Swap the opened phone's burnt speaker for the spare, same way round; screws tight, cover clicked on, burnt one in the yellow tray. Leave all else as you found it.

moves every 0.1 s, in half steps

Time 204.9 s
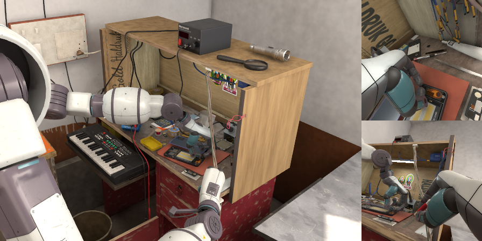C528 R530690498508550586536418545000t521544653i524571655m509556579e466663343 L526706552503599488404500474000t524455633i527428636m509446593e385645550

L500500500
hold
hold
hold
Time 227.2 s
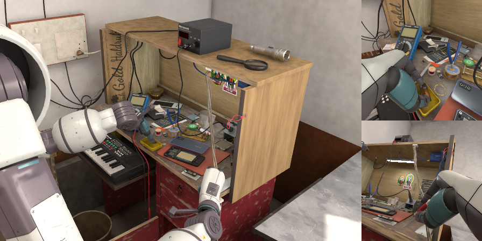C528 R530690498508550586536418545000t521543653i524570655m509556579e466663343 L471698577546587518536500407016t521467653i523416654m509445579e348676511

L496520498
hold
hold
L500500500
L500502500
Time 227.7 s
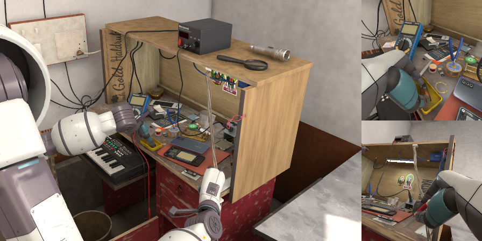C528 R530690498508550586536418545000t521543653i524570655m509556579e466663343 L471701577546587518536500407016t521467653i523416654m509445579e347677510

L500504500
L500504500e499498506
L500506500
L501506502
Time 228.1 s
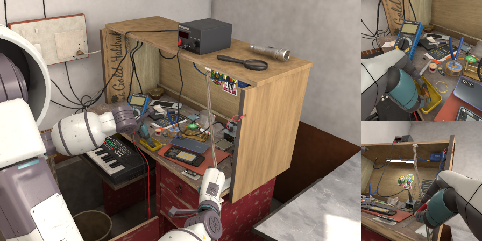C528 R530690498508550586536418545000t521543653i524570655m509556579e466663343 L471702577546587518536500407016t521467653i523416654m509445579e347676511

L500506500
L500500500
hold
hold
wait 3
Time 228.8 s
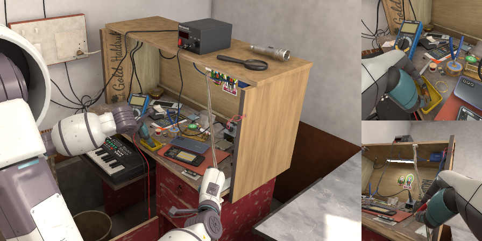C528 R530690498508550586536418545000t521543653i524570655m509556579e466663343 L471702577546587518536500407016t521467653i523416654m509445579e346676511

Lm500499499
Lt500496499i500504499m500500501
Lt500499500i499501500m500501507
Lt500503500i499498500m500500507
Li500497500m500501510
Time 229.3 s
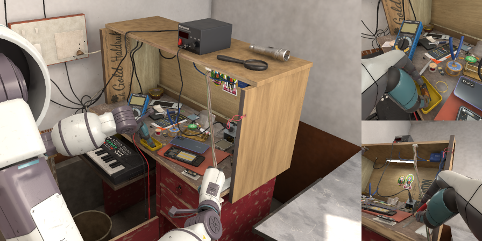C528 R530690498508550586536418545000t521543653i524570655m509556579e466663343 L471702577546587518536500407018t521468653i523415654m509445586e347676511

Lt500503500m500499505
Lm500500503
Lm500500503
L500488500m500500502
L500470500m500500502
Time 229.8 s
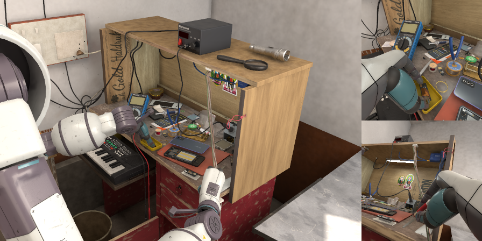C528 R530690498508550586536418545000t521543653i524570655m509556579e466663343 L471702577546587518536500407020t521470653i523413654m509446592e347676511

L502446496
L505432492500502500500e514494515
L516442477502516506500e509490525
L528468463503532515500e503486534
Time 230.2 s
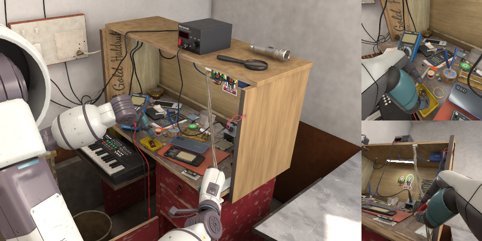C528 R530690498508550586536418545000t521543653i524570655m509556579e466663343 L472690575546587517532501405020t521470653i523413654m509446592e348675514

L538492449502544518500e502486537
L544500443500546519500e504484536
L546504442500548519500e510484537
L549500440502548518500e516482535
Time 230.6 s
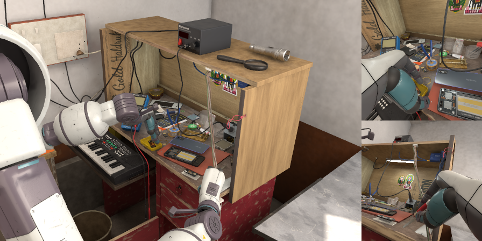C528 R530689498508550586536418545000t521543653i524570655m509556579e466663343 L480689563537593505501505400020t521470653i523413654m509446592e350672521

L546504439502548518500e517482534
L546500439502548518500
L546502439500548519500
L548504438500548519500
